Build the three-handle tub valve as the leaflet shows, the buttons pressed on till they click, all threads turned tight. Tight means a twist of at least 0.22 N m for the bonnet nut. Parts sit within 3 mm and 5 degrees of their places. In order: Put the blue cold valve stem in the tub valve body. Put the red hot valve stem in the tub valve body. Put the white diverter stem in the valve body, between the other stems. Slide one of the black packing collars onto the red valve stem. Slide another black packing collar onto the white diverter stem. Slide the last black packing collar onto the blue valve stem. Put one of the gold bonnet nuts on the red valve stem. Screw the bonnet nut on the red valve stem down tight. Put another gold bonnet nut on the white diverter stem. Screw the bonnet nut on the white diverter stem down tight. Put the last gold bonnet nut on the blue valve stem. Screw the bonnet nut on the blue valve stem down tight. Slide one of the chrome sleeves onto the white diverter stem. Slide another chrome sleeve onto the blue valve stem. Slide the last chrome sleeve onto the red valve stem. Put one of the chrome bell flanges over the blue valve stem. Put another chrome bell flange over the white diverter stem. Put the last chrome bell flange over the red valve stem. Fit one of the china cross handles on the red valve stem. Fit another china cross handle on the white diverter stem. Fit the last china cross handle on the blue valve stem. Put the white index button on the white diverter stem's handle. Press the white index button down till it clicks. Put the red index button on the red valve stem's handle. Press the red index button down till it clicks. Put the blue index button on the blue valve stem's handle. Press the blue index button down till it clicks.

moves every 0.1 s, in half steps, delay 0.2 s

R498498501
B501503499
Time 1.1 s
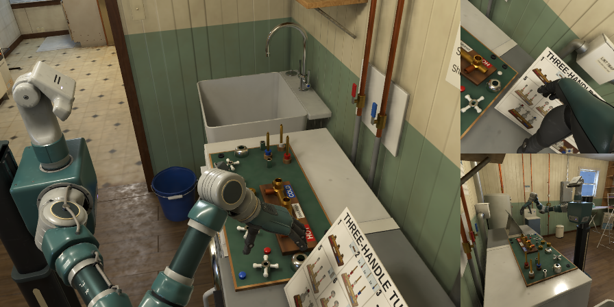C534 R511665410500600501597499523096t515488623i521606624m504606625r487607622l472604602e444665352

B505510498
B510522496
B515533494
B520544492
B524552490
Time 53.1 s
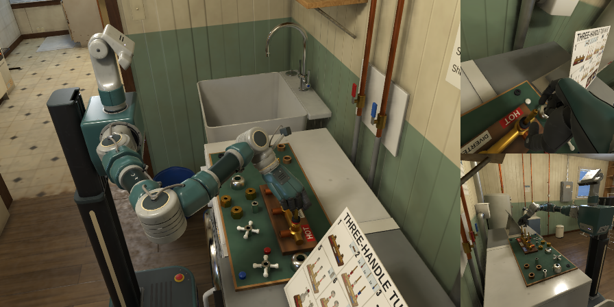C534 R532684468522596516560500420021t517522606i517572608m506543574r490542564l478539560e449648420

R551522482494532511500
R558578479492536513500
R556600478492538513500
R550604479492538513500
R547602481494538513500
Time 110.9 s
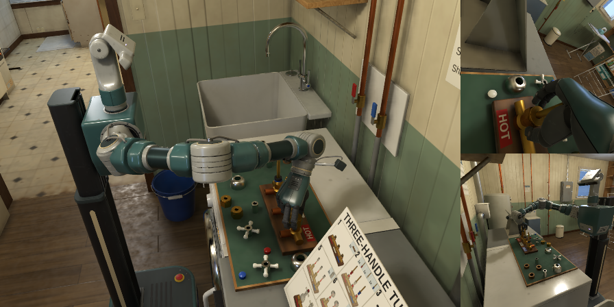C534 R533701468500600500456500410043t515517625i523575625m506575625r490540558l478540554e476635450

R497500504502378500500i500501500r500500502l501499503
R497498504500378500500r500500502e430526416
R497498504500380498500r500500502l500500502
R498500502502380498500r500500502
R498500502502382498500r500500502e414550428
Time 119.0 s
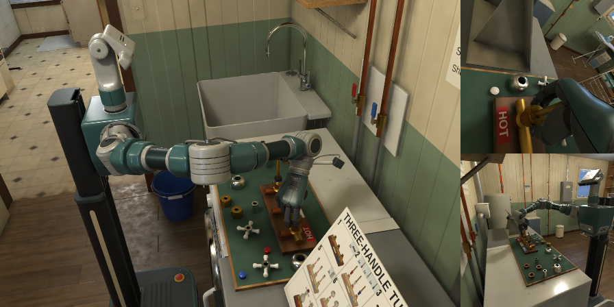C534 R533702468500600500452500412025t507525623i524566625m505566624r490543556l478542551e476635449

R498498500500542500500t521534487i496483494
R498496500500542498500
R498496500500542498500t524534486
R500496500500544500500
R500496500500540500500e510506516
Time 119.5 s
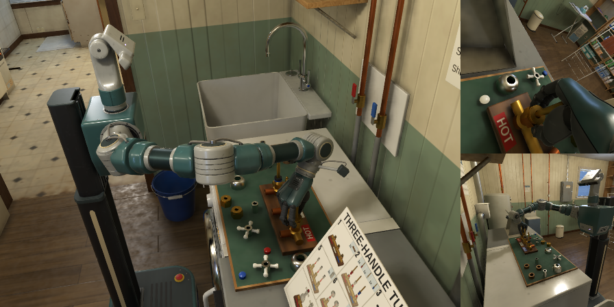C534 R533702468501600500427500432025t505526623i524565625m506566624r490543556l478542551e478638452

R500496500500528500500
hold
Ri496482494
hold
R498498502500500500500
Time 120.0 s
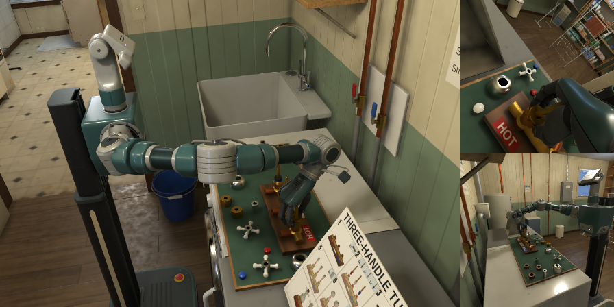C534 R533702468500600500416500446024t503527623i525566625m506566625r490543556l478542551e479639454

Ri496481493
hold
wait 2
R498498502500500500500
hold
hold
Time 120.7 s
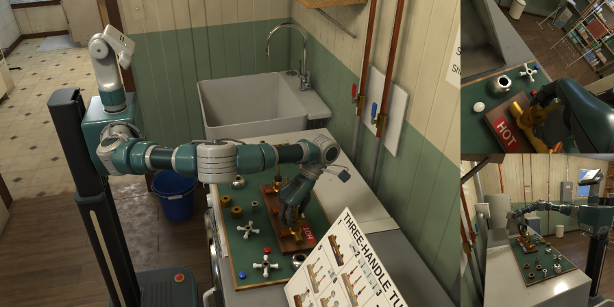C534 R532702469500600500417499444024t503527623i525566625m506566624r490543556l478542551e479638454

hold
Rt517523494i497487496m499491496
Rt505505499i499497499m500498499
Rt500499500i500501500m500501500
Rt501498500i500502500m501501500
Rt502498500i500502500m500502500
Rt502498500i500502500m500502500
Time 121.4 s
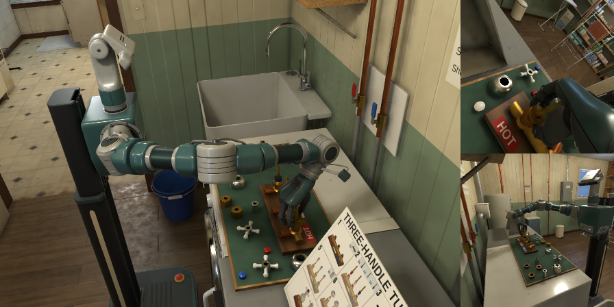C534 R533702468500600499418499443026t502525622i525567625m505567625r490543556l478542551e479638454

Rt505493501i499507500m500507500r500499502l500499501
Rt509490501i499511500m500510500r500496504l501497503
Rt511492501i499508500m501507500r500499505l500499504
Rt507498501i499502500r500499503l500499503
Rr500501505l501499506
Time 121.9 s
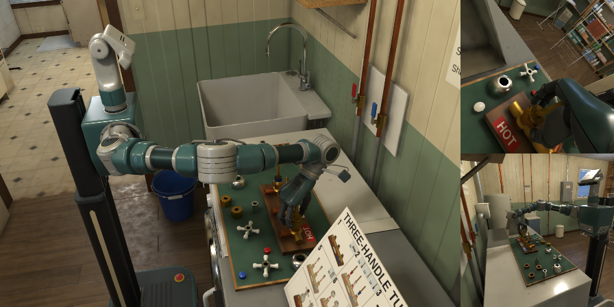C534 R533702468500600500417499444041t507518623i525574625m506574625r490542558l478541552e479638454

hold
hold
R493486507t501500500i500501500r500500502
R490472515e499476508
R487454520r500499501e494458511
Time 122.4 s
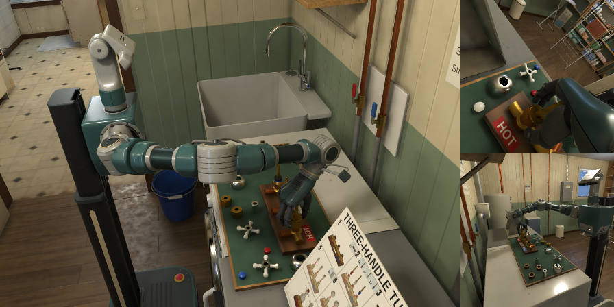C534 R533702469500600500417499444046t514516624i524577625m507577625r490541564l479539559e479638454

R484444524r500499501e493448517
R482434528e487444516
R479434529e489442521
R479446529e489452519
R480464525e494468515
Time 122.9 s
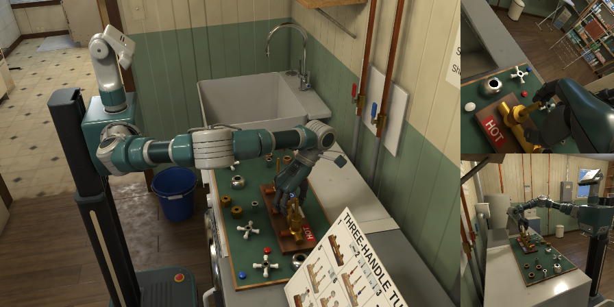C534 R530691473500600500417500444047t515516624i524578625m507577625r490540566l479539559e477628456

R487482516
hold
R498498502
hold
hold
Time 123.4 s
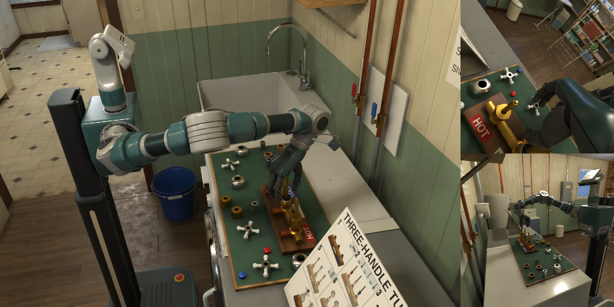C534 R526683478500600499417499444047t515516624i524578625m507577625r490540566l479539559e475620459

R491486505500492500500
R482476509500482500500
R467476517500470498500
R454488525500464500500e478474484
R444512532500462500500e480480485
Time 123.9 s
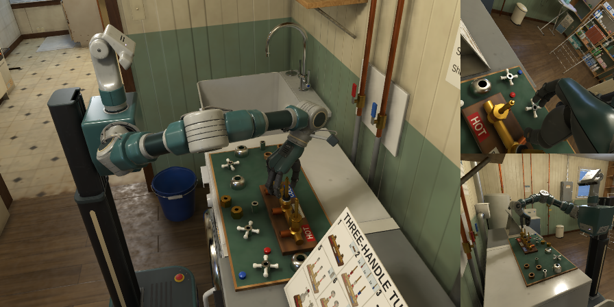C534 R525680478500600499422499438047t515516624i524578625m507577625r490540566l479539559e474619458

R440536535500462500500
R440554533500462500500
R443558532500460500500
R445560530502462500500
R445560530502462500500
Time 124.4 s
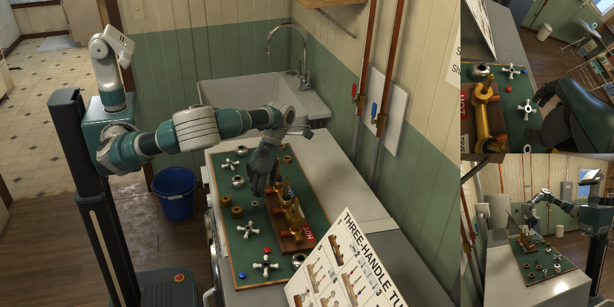C534 R511687486500600499446499416047t515516624i524578625m507577625r490540566l479539559e470615454

R445560530500462500500
R443558532500460500500
R442552534500462500500e510506512
R443542532500464500500e512504516
R451528527500468500500e508500513
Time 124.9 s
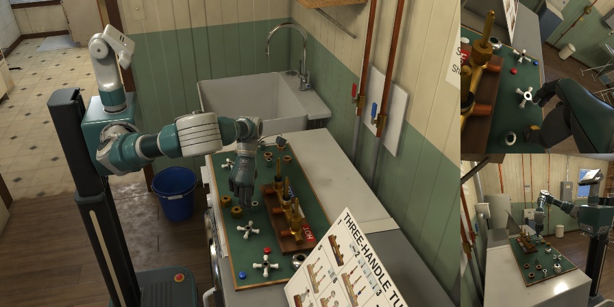C534 R498702493501600500478500403047t515516624i524578625m507577625r490540566l479539559e471618453

R460514520502474502500
R478506513502486502500
R491500505500494500500
hold
hold
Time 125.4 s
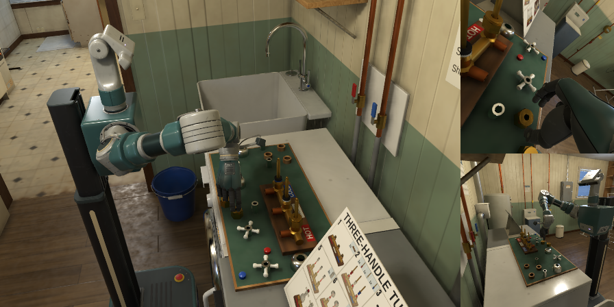C534 R489708498500600500499500400047t515516624i524578625m507577625r490540566l479539559e473618456

hold
R498514502500510500500
R498530500500518500500t500501500
R500540500500516500500
R500536502e516532500
R498528502e513534494
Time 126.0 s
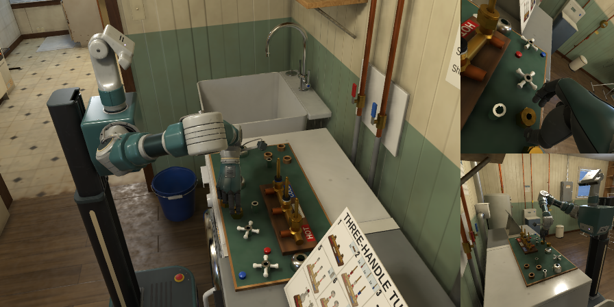C534 R489712498500600500492500400046t515516624i524578625m507577625r490540566l479539559e474620457

R496520501e509532491
Re503520492
hold
hold
Rt500503500i500498500m500498500
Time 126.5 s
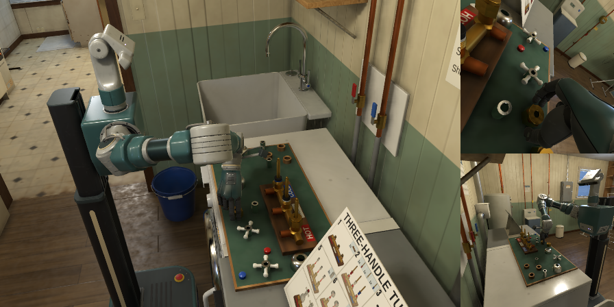C534 R489717498500600500491500400046t515516624i524578625m507577625r490540566l479539559e477627457

Rt500505500i500495500m500496500
hold
Rt500504500i500495500m500496500
Rt500504500i500496500m500496500
Rt500504500i500496500m500496500
Rt500504500i500496500m500496500
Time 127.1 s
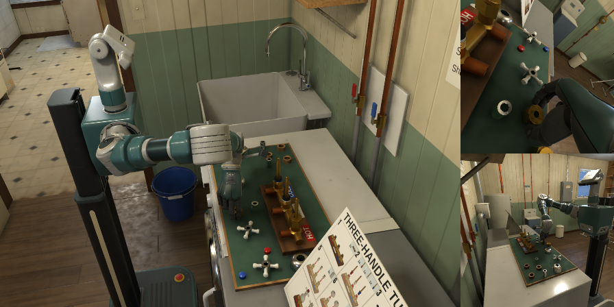C534 R489717498501600500491500400037t515521624i524572625m507573625r490540566l479539559e477627456

Rt499500500i499500500m500501500
Rt500508498i499497499m500497499r500500499l500501499
R498500502t501517496i499494498m499494498r500500497l500500498
R498498502t502522494i499490498m499490497l501500497
R498486502i499490498r500500497l501500497
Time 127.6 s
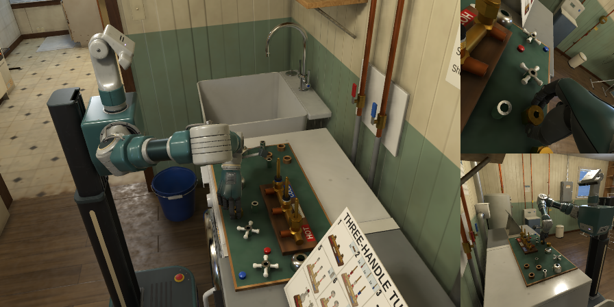C534 R489717498501600500491500400033t515523625i523570625m507571625r490540566l479539559e477627456

R498476502500498500500i499489498m500490497r500500497
R502472502500490500500r500500497l500500498
R504474501500480500500r500500497l500500498
R506474501500472500500r500500497l500500498
R510470500498466500500
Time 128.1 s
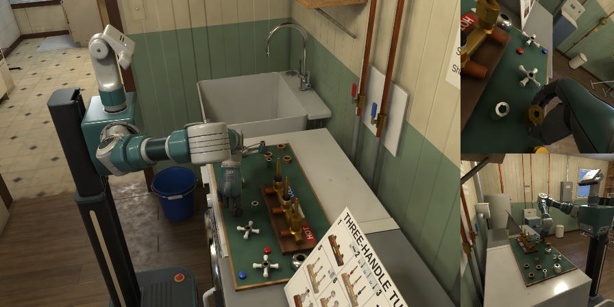C534 R489714498500600500493500400030t515525624i523569625m506570625r490540561l479539555e476625455

R512464500498462500500r500501498l500501498
R516462500500460500500
R516462500500460500500
R516462500500460498500r499501498l500501499e473480478
R516462500500460498500e470480473
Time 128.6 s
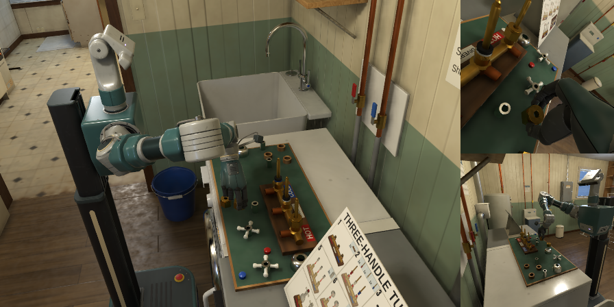C534 R492706497500600500522500403030t515525624i523569625m506570625r491541558l479540552e472621452

R518462501500460500500
R520464499500460500500r500502499l500501499
R522464499500460500500
R520464499500460498500
R522464501500460498500e470512459
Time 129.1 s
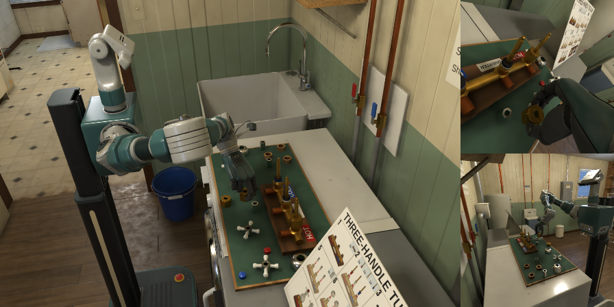C534 R497697497500600500554500416030t515525624i523569625m506570625r490542556l478541551e465617445

R522466499500460498500e472526455
R525468498500462500500e472526457
R525468498500462500500
R524466500500460500500
R524466500500460498500
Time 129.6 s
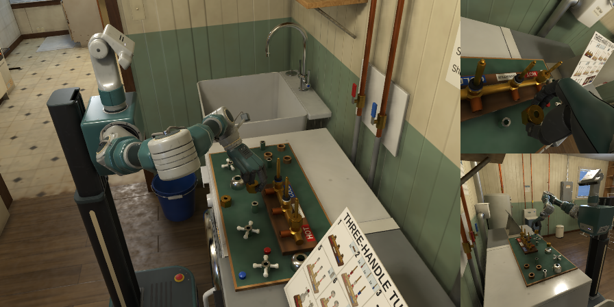C534 R504689496500600500579499439030t515525624i523569625m506570625r490543556l478542551e458620435

R524468500500460498500
R527470498500460500500
R529470498500460500500
R529472498500460500500
R529472498500460498500
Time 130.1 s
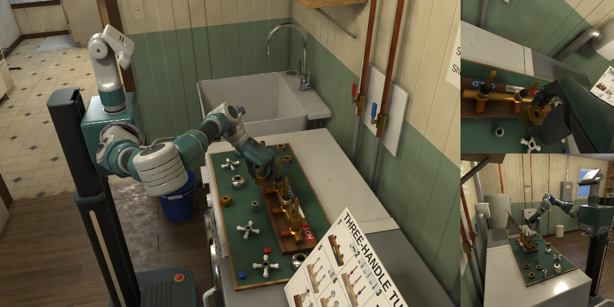C534 R510681496500600500595499469030t515525624i523569625m506570625r490543556l478542551e451624428

R531474499500460498500e484512485
R533476497502460498500e487510490
R535480497500462500500
R535482497500462500500
R533488497500460500500
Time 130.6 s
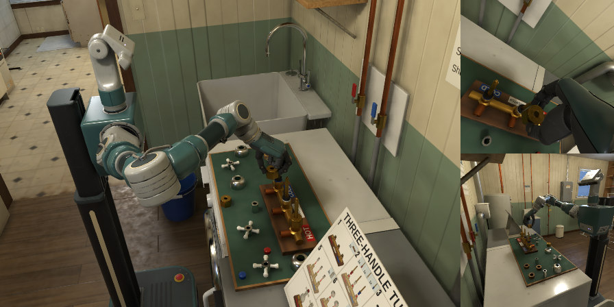C534 R519675495501600500600500504030t515525624i523569625m506570625r490543556l478542551e447627424

R531492497500460498500
R525498498500466498500
R518498499500474498500
R510500502500486500500
hold
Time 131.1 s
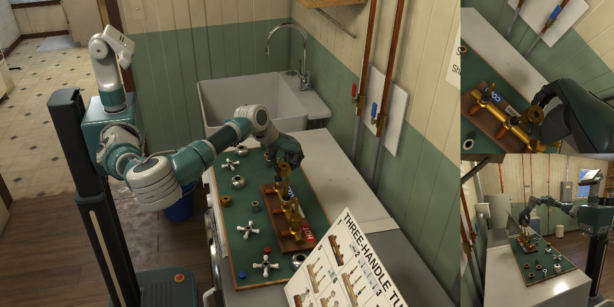C534 R527672494500600500593500536030t515525624i523569625m506570625r490543556l478542551e448629424

hold
hold
hold
R498506500
R498516498
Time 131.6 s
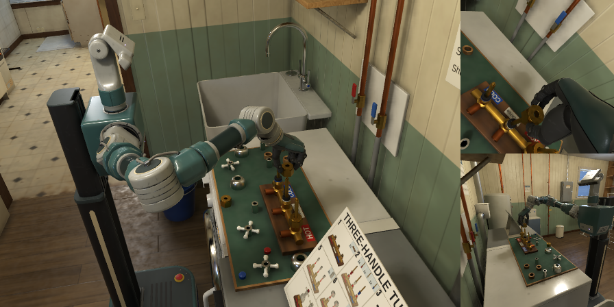C534 R529673494500600500591500541030t515525624i523569625m506570625r490543556l478542551e448630424

R498524500
R498526502500498500500
R497532504
R498542502
R498556502e502512498
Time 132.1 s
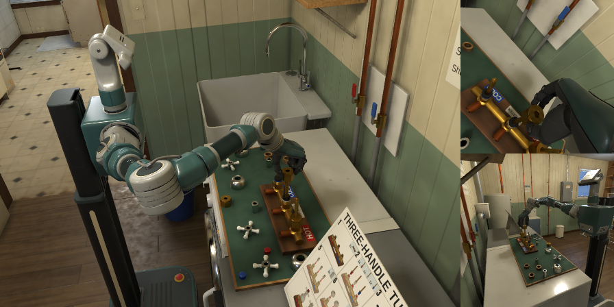C534 R529677493500600500591500542030t515525624i523569625m506570625r490543556l478542551e449632423

R498562502
R498562502
R496558501
R498548502
R498536502
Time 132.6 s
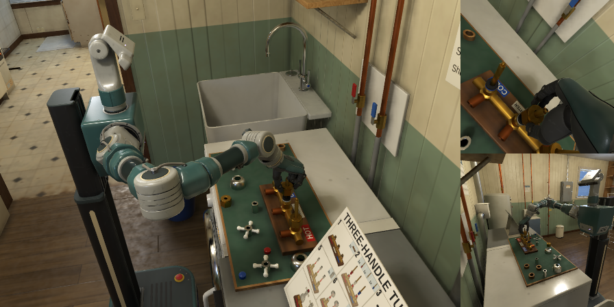C534 R529692493500600500591500542030t515525624i523569625m506570625r490543556l478542551e449635423

R498524502
R498516502
hold
hold
hold
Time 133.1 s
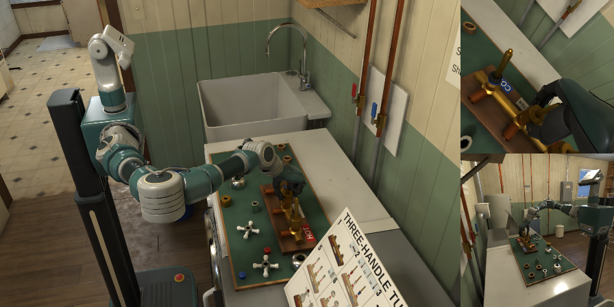C534 R529699493501600500591499542030t515525624i523569625m506570625r490543556l478542551e450638423

R500498502500500500500
hold
hold
R498500502
R498498502
hold
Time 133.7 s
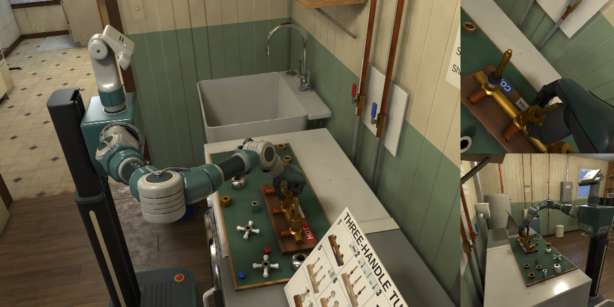C534 R529698493500600500591500542030t515525624i523569625m506570625r490543556l478542551e451638423

hold
hold
hold
R498498502
hold
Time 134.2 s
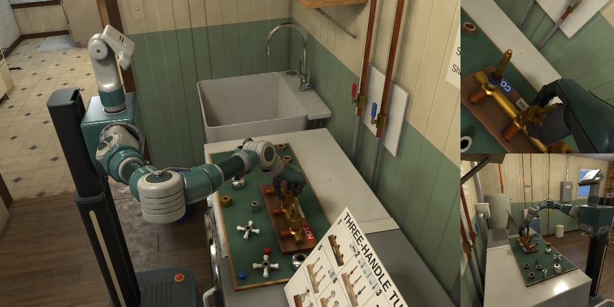C534 R529698493500600500591500542030t515525624i523569625m506570625r490543556l478542551e450638423

hold
hold
R496504501498534502500e510512503
R496510501498566502500e523526510
R496512501498590500500t501519495e537528520
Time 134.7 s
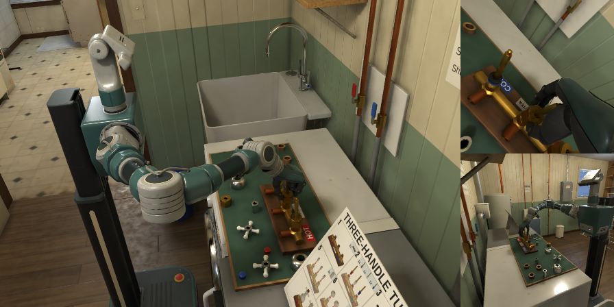C534 R529698493500600500591500541030t515525624i523569625m506570625r490543556l478542551e450638423

R496506499498604500500
R496504497498616500500
R496504497498620502500
R496504497498622502500e576474587
R496504499498622502500t500518495i499491497m499492497
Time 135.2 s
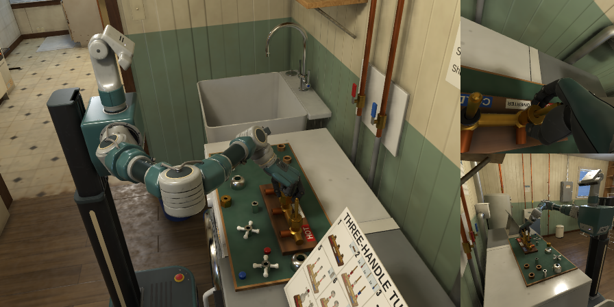C534 R529699494501600501591500459030t515524624i524568625m506570625r490543556l478542551e461640430

R496504499498622502500i499492498m499492498e563478593
R494504499498622502500e552470593
R494502499498624502500t502521495i499492498e543466592
R494502499498624502500e534474582
R496502499500622502500t502522494e528496565
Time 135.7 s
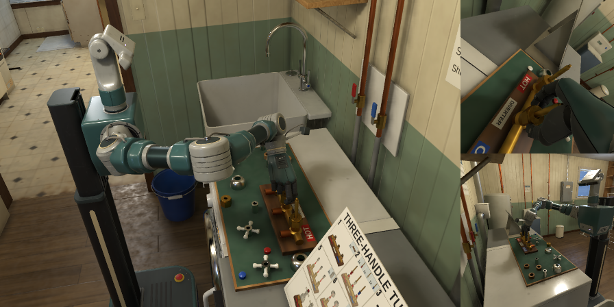C534 R529699493501600500511500401030t514523624i524568625m506569625r490543556l478542551e477634451

R496502501500622502500m500491497
R496504501500616502500t502514497i499494499m500494498
R498502502500596502500t501503500i500499500m500498500
R498502502500570500500t501499500i500501500m500501500
R498502502502538500500t501498500i500502500m500501500
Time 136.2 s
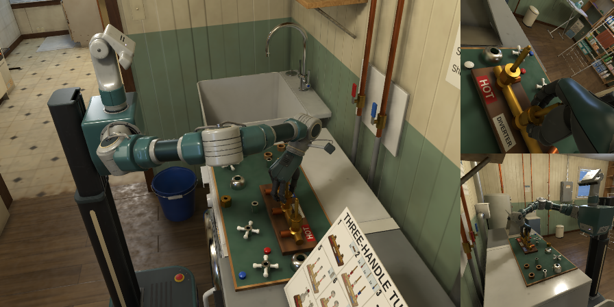C534 R529700493501600499422500438030t513523624i524568625m506570625r490543556l478542551e483634465

R498502502502500500500t501498500i500502500m500502500
R498500502502448500500t501498500i500503500m500502500e497484506
R496498501500404500500t501496500i500505500m500505500r500499502l500499501
R496498501500382500500t501497500i500505500m500503500r500497503l501498505
R496498499500378500500m500502500r500499505l500499504
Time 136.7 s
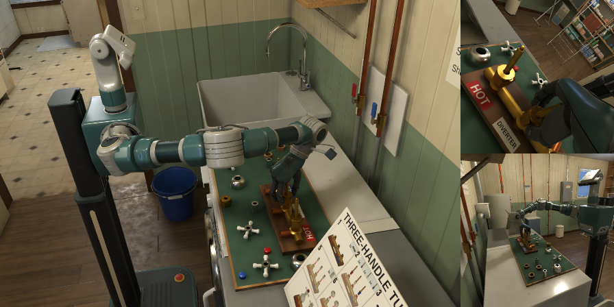C534 R529700493500600500421500438037t514520624i524571625m506573625r490543556l478542551e483635465

R498498500500380500500i500502500r500499503l501498504e474470460
R498498500500380500500t500501500r500501505l501499504
R498498502500380500500r500499505l501499504
R498500502502380500500r500499505
R499500504502380500500
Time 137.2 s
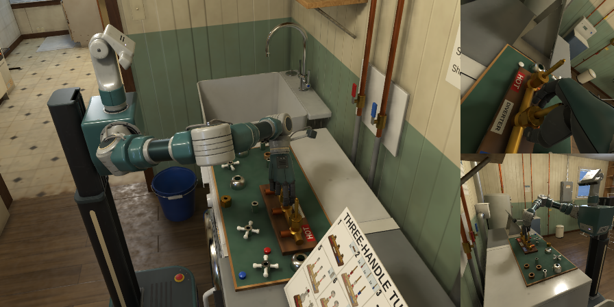C534 R529700493500600500514500401043t515517624i524575625m506575625r490541562l479539557e478628457

R500500502500380500500l500500501e438528405
R498500502500380500500
R498498502502380498500t500504500i500497500m500496500
R500496502502386498500t500505500i500496500m500495500
R500498502502394498500t500505500i500496500
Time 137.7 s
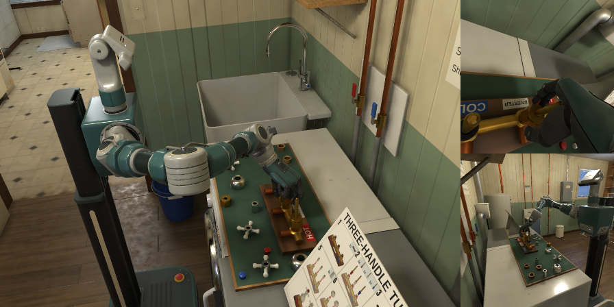C534 R529700493499600499592500462042t515518624i524576625m506575625r490540566l479539559e464631436

R500498502502410498500t500505500i500501500m500496500e457522463
R502498502502428498500i500499500m500499500
R502498500502458498500t501511497i499495499m500495498r500500498l500501498
R500500502502486500500t502517495i499491498m500492497r500500497l501500497
R498500502500528502500t501510497i499496499m500496498l501501497e508516501
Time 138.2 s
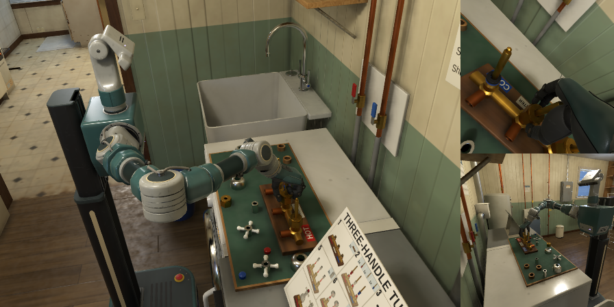C534 R529700493501600499592500538033t515523625i524573625m506570625r490540566l479539559e451637424

R498498502498564502500t500511498i500497500m500495499r500500497l501501497e523526510
R498500502498592500500t501514497i499495499m500494498r500500497e539526522
R498500502500610500500t502516496i499494499m500493498l500500498
R500498502498620500500t503518495i499492498m500492497r500500497l500500498
R500498500498624500500l500500498e579478579
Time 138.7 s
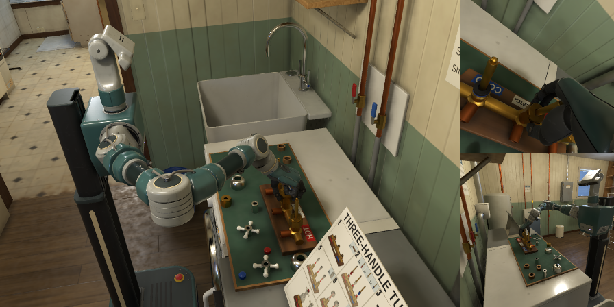C534 R529700493500600500600500498029t514525624i523570625m506569624r490540561l479540555e454641425

R500498500496624499500t503520494i499490498m500490497r500501497l500501498e576474587
R500498500498624500500l500501498
R500498500496624499500e561482590
R498498500496624499500t504521494i499492498r499501498e550464595
R498498500496626499500e541462591
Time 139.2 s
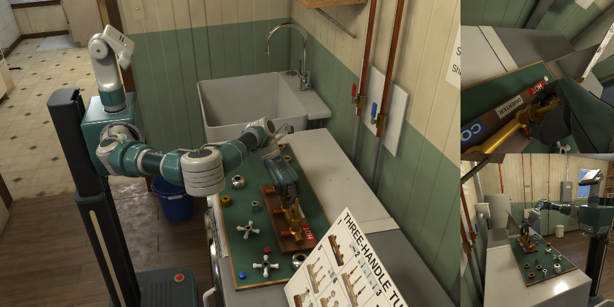C534 R529700494500600501550501413028t513525624i524568625m506567624r490541558l479541552e472637443

R500498498498626500500m500492498l500501499e532472582
R500496498498624500500t505520495r500502499
R500496498498624500500
R498498498498616500500t504512497i499496499m500495498r500501500e518528525
R498496498498596500500t501502500i500499500m500499500r500499500
